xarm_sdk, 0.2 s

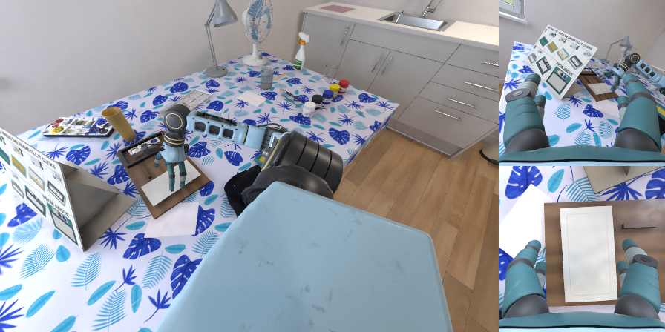R 483 -268 71, 21 44 -88, 90 -43 0, 112, tips 19 -66 131, 19 65 131, -19 65 131, -19 -65 131. L 440 183 237, 58 -81 -7, -76 -57 32, 112, tips 19 66 131, 19 -66 131, -19 -66 131, -19 66 131. Base. Head -67 52. Camera 81 -69 566, 24 -56 -79, -92 -40 0
right.set_servo_cartesian([482.9, -268.1, 71.5, -180.0, -28.8, 64.6])
right.set_gripper_position(850)
right.move_thumb(18.6, -65.5, 131.1)
right.move_index(18.6, 65.1, 131.3)
right.move_middle(-18.6, 65.0, 130.8)
right.move_ring(-18.6, -64.7, 130.8)
left.set_servo_cartesian([440.3, 182.7, 236.7, 102.7, -71.0, 23.3])
left.set_gripper_position(850)
left.move_thumb(18.6, 66.1, 131.0)
left.move_index(18.6, -66.2, 131.0)
left.move_middle(-18.6, -66.2, 131.0)
left.move_ring(-18.6, 66.2, 131.0)
base.move(0.0, 0.0, 0.0)
head.move(-66.6, 52.3)

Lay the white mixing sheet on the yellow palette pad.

right.set_servo_cartesian([498.9, -262.5, 48.5, -180.0, -28.8, 66.7])
right.move_thumb(18.6, -66.2, 131.1)
right.move_index(18.6, 66.3, 131.3)
right.move_middle(-18.6, 66.2, 130.8)
right.move_ring(-18.6, -65.9, 130.8)
left.set_servo_cartesian([440.9, 182.8, 236.4, 102.5, -71.1, 23.4])
base.move(0.1, -0.1, 0.0)
head.move(-66.5, 52.3)
